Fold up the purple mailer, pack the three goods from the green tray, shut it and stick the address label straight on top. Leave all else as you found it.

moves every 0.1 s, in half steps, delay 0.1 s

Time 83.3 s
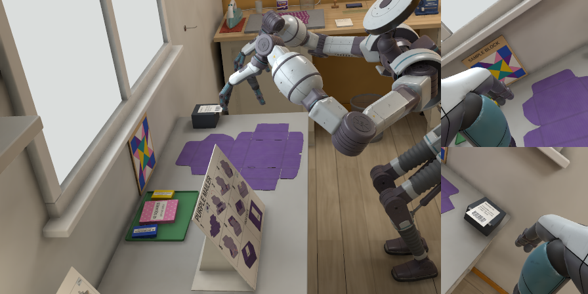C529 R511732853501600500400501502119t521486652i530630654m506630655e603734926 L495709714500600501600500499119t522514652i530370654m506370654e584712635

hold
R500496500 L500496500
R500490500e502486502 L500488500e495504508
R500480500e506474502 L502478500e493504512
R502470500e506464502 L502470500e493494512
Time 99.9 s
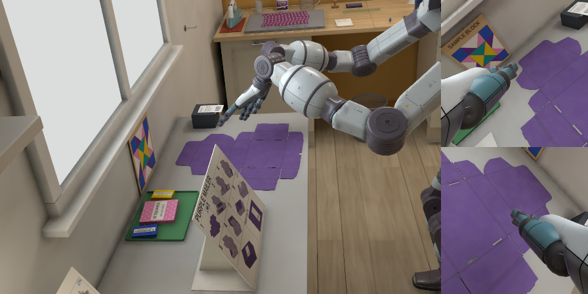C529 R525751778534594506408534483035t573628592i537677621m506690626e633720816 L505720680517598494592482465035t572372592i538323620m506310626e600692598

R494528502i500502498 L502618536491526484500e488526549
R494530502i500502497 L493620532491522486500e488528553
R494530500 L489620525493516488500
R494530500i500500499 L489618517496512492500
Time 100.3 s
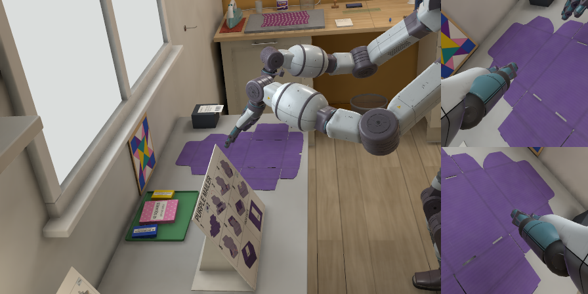C529 R523757779534594507408535483036t573628592i537679618m506690626e633721815 L505746687527595484581469451035t572372592i538323620m506310626e597697608

R496520500i500498502 L492586508498506498500
L498536502
R500498500i500499501 L500500498500500502500
L502498498
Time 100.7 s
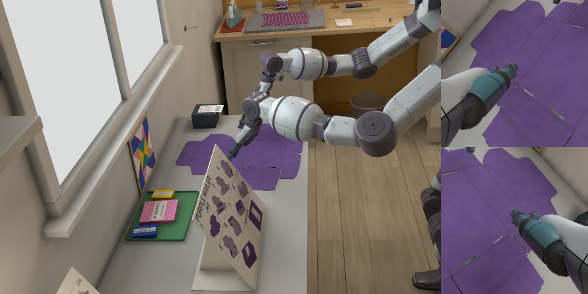C529 R523760779534594507408535483035t573628592i537677619m506690626e633722814 L504760688529594481578466448035t572372592i538323620m506310626e597702615

hold
hold
hold
hold
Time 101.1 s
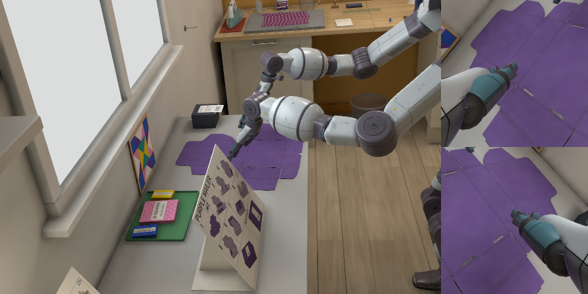C529 R523760779534594507408534483035t573628592i537677619m506690626e634722814 L504760688529594481578466448035t572372592i538323620m506310626e597702615

R500498500 L500498498
hold
hold
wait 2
L498498502e509524516
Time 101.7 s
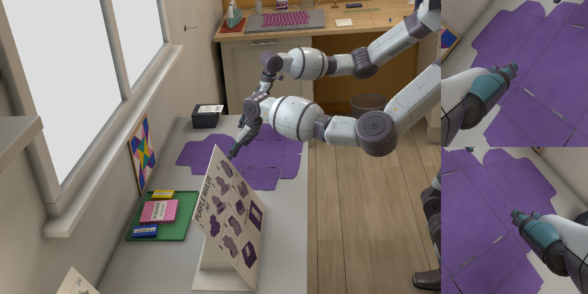C529 R523760779534594507408534483035t573628592i537677619m506690626e633722814 L504760688529594481578466448035t572372592i538323620m506310626e597702615

Le517548531
Le522556541
Le522552545
R498498500 L498496500e520548549
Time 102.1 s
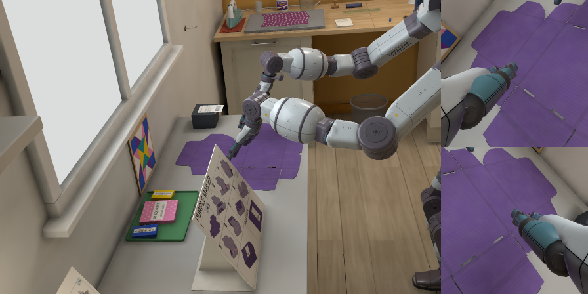C529 R523760779534594507408535483035t573628592i537677619m506690626e633722814 L504760688529594482578466448035t572372592i538323620m506310626e600710620

Le520548553
Le521546557
L498498500498500502500e519540559
Le519536563
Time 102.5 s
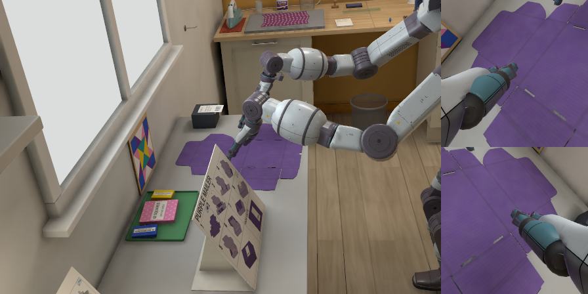C529 R523760779534594507408535483035t573628592i537677619m506690626e633722814 L504760688529594482578466448035t572372592i538323620m506310626e604720631

Le517532565
Le515528569
Le513524571
L498498500e513520573
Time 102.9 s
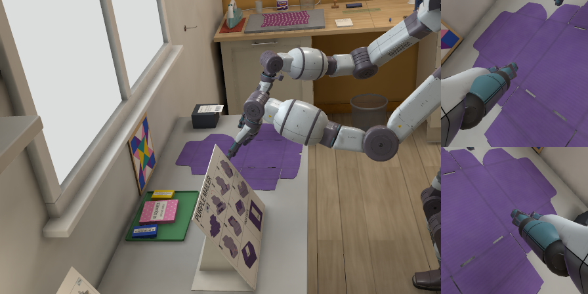C529 R523760779534594507408534483035t573628592i537677619m506690626e633721814 L504760688529594482578466448035t572372592i538323620m506310626e608727644

Le511516572
Le508508552
hold
hold
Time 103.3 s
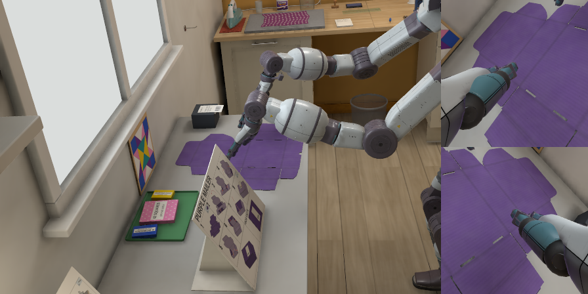C529 R522760779534594507408534483035t573628592i537677619m506690626e633722814 L504760688529594482578466448035t572372592i538323620m506310626e611731657

hold
hold
R500520500 L500522502e501504484
R500540502 L500542502e505504470
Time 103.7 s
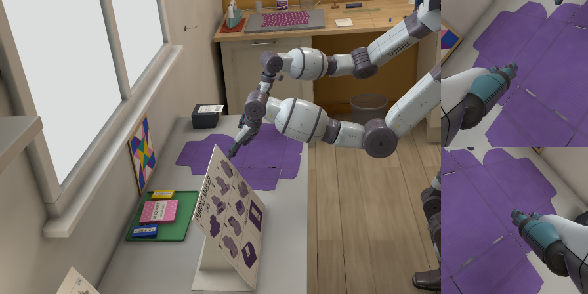C529 R523760779534594507408534483035t573628592i537677619m506690626e633721814 L504760688529594481578466448035t572372592i538323620m506310626e611731658

R502546500 L502546500e505506470
R498528500 L498528500e503502478
R500522500 L498522500e501500482
R502524500 L502524502e503502484
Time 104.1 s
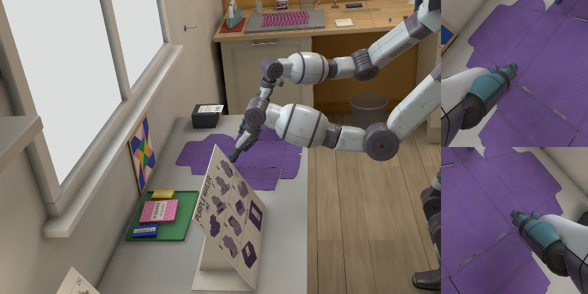C529 R522767779534594507408535483035t573628592i537677619m506690626e635723813 L503767688528594481578466448035t572372592i538323620m506310626e611731652

R500514500 L502514500e501502488
hold
L500502500
L500502500
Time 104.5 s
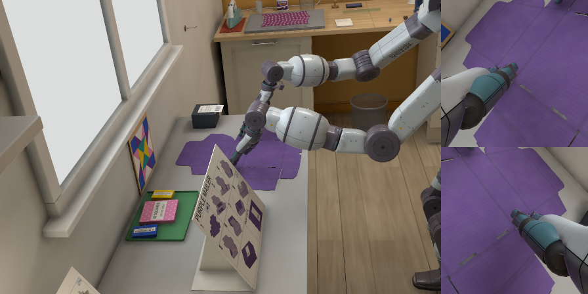C529 R522771779534594507408534483035t573628592i537677619m506690626e635724813 L504770688528594481578466448035t572372592i538323620m506310626e612731650

hold
hold
R500502500 L500502500
R500506500 L500506500
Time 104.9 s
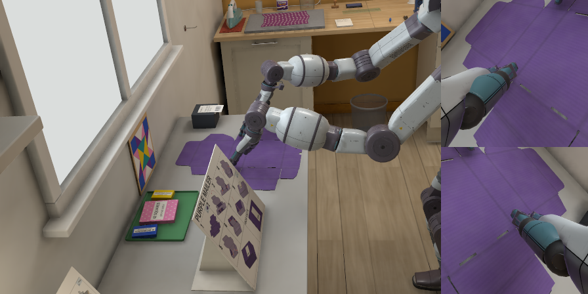C529 R523771779534594507408534483035t573628592i537677619m506690626e635724813 L504771688528594481578466448035t572372592i538323620m506310626e612731650

R500508500 L500508500
R500510500 L500508500m500499499
R504510500 L504510500
R512508499500498498500m500499501 L512508497m500499499
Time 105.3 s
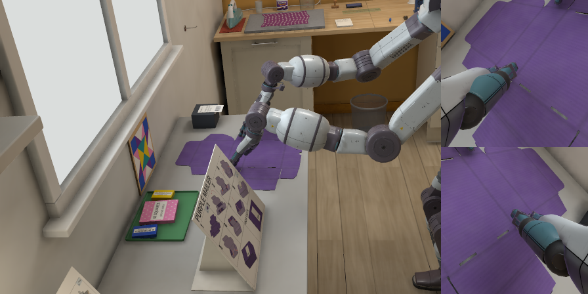C529 R523772779533594507407533483036t573628592i537677619m506690625e636725813 L504772688528594482579467448036t572372592i538323620m506310625e612732650

R520506497 L522506497m500499498
R526506497500498496500m501497503 L530506497
R532506497m502496505 L536504496498498496500
R536506496500498496500 L542504494m502505505
